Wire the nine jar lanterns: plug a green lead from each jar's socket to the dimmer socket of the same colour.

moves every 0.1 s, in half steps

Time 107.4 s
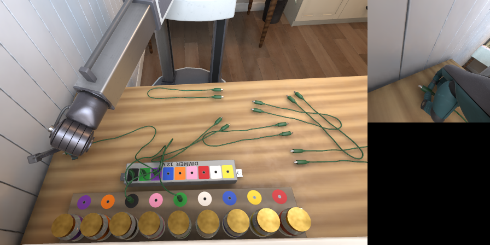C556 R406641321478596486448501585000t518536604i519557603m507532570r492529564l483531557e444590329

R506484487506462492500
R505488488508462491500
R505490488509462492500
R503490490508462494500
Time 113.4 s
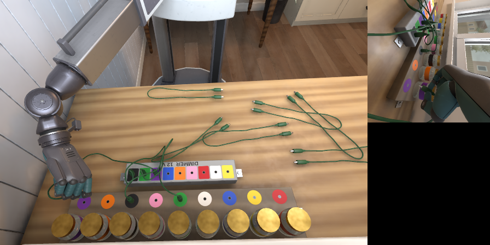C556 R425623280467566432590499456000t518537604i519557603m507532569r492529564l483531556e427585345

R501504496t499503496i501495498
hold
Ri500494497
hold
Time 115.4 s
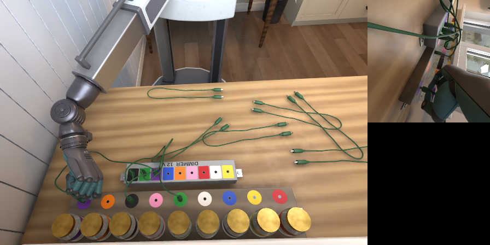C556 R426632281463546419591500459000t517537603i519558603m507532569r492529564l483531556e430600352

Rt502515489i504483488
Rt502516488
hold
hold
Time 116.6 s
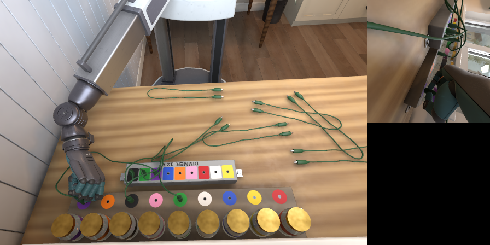C556 R426635280463546419591500459000t515538604i519558604m507532570r492529564l483531556e430603352

hold
R501512496
R504512495
R499512494
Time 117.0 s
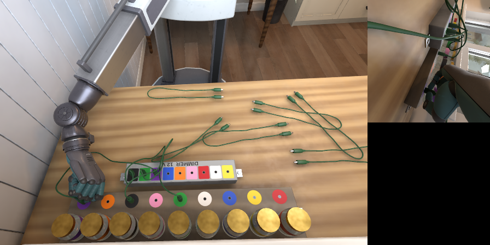C556 R426635280463546419591500459000t515538604i519558604m507532570r492529564l483531556e430603352

R497514495
R494514498
R493514502
R497514503
R502514504
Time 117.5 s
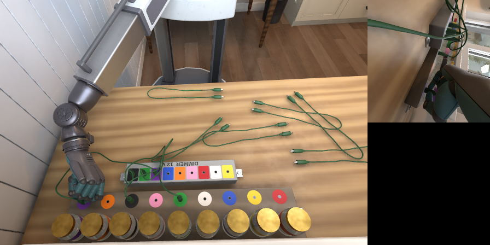C556 R426636280463546419591500459000t515538604i519558604m507532570r492529564l483531556e430603351

R502514501
R500512500
hold
R498512499
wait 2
R500508500
R500502500
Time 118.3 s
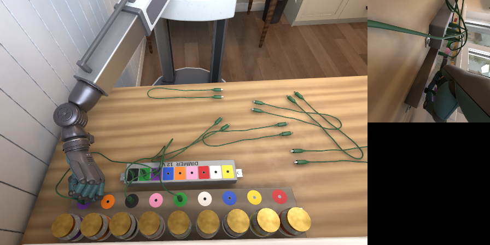C556 R426635280463546419591500459000t515538604i519558604m507532570r492529564l483531556e430603351

R499500502
R499498502
hold
hold
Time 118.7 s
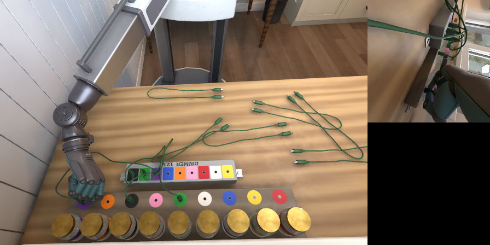C556 R426635280463546419591501459000t515538604i519558604m507532570r492529564l483531556e430603352

Rt505522484i505478482
R498498499t502508495i502492495
Rt500499500i500501500r499500500l499500500
R500496503r499500500l499500500
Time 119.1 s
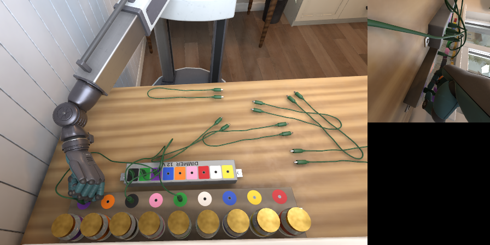C556 R426635280463546419591500459000t516537605i520558604m507532570r492529564l482531556e430603352

R504494511t499499500i499502500r501500500l501500500
R507490519t499499500r501500500l501500500
R509492523t500496500i499503501m500500504r500500503l501500503
R510494522t501493500i498506501m500502509r499501505l500500505
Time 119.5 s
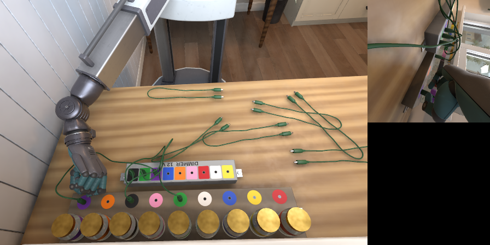C556 R428633284463546419591500459000t515535604i519561604m507532572r492529566l483531557e431601355

R505496512t502493501i499506501m500502511r499501506l500501510
R502498504t502496500m500503510l500500505
Rm500502507r500501503l500501508
Rr500501503
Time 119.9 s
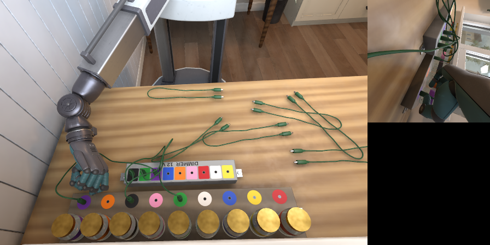C556 R428633286463546419591500459006t517530605i518566605m507535584r492530572l482531565e432600357

R502498501t500500499m500501503r500501503l500501506
R505484512499500502500m499501503r500501503
R512468523497500500500r500500502
R520454529499500494500r500500502l500501502
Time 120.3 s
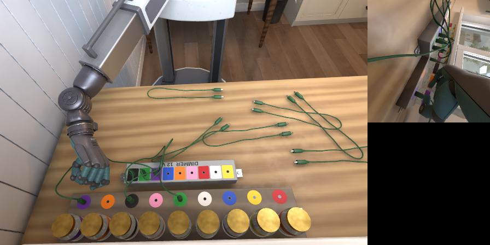C556 R430628289463545419591500459007t517530604i518566605m506536587r492531577l482532569e433598360

R527446527503500490500
R538448524507498485500
R549456523511496481500
R556462521515498479500
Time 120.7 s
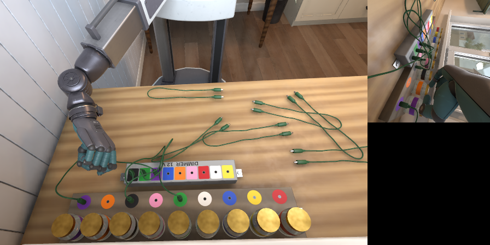C556 R439618294470554421591491460007t517530604i518566605m506536587r492531578l481532570e438588365

R560470522516498477500
R562476523519500477500
R562482523521500478500
R565486523521500478500
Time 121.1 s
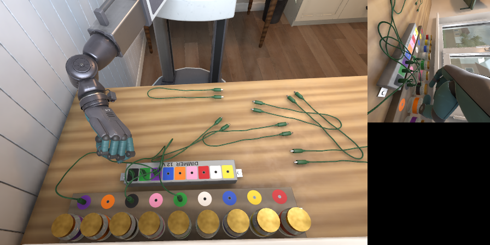C556 R453614300480568430589483458007t517530604i518566605m506536587r492531578l481532570e446580367

R565490523521502478500
R565492523522504480500
R565494523523504482500
R565496523523504482500
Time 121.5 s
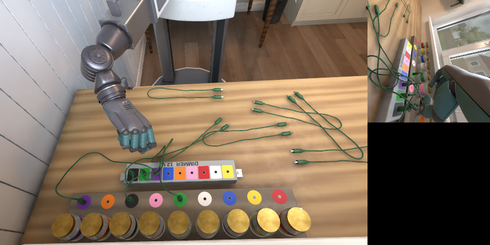C556 R467613305488581442585478452007t517530604i518566605m506536587r492531578l481532570e455575368

R566496524523506482500
R569496526524508484500
R571496528526510485500
R579498530527512483500
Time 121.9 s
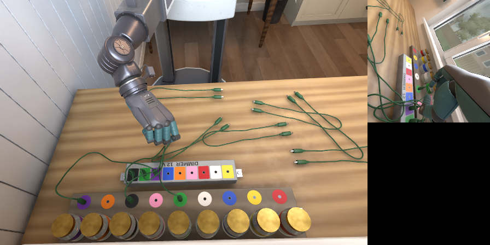C556 R482612311495591458579477442007t517530604i518566605m506536587r492531578l481532570e465571369

R587500531528514482500
R592500533528518482500
R593500536528520485500
R599500538528522485500
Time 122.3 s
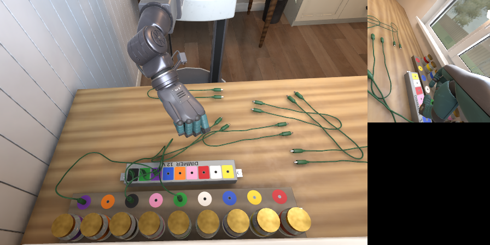C556 R502613319502597477567482428007t517530604i518566605m506536587r492531578l481532570e481568372

R601502538526524485500
R601504538523526485500
R600506539522526487500
R600508539519526487500
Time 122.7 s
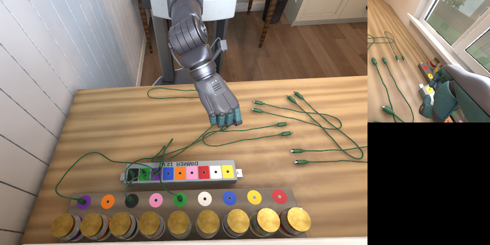C556 R524614328509599492551489415007t517530604i518566605m506536587r492531578l481532570e499567378

R599512538517526486500
R597516540516528484500
R596522538513528485500
R593532536510528485500
